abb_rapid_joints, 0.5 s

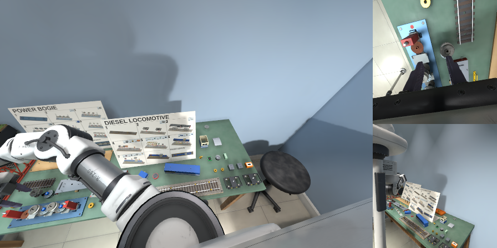R joints -38 97 -110 57 -73 77 6, 525 602 102, 0 0 -100, 100 -9 0, 44. Torso joints 683. Base. Camera 247 -19 674, 66 -16 -73, -23 -97 0
MoveAbsJ [-38.2,96.9,-110.2,56.5,-72.6,77.4,6.4], vmax, fine, tool0;
g_MoveTo 44.3;
Set_torso [682.7];
Set_base [0.0,0.0,0.0];

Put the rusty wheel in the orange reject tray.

MoveAbsJ [-44.2,93.5,-111.0,52.2,-73.8,76.0,8.6], vmax, fine, tool0;
Set_base [0.0,0.2,0.0];
